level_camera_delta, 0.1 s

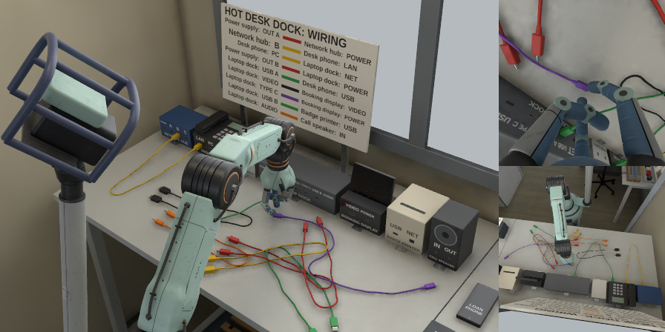R 4 1143 1395, -3 100 2, -94 -3 34, 28, tips 0 28 102, 17 9 146, -16 10 146. Base. Camera 1179, -4 58 81, 100 7 0

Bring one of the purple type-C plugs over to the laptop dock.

R504504499t500500499i500500500m500500500 B500500500
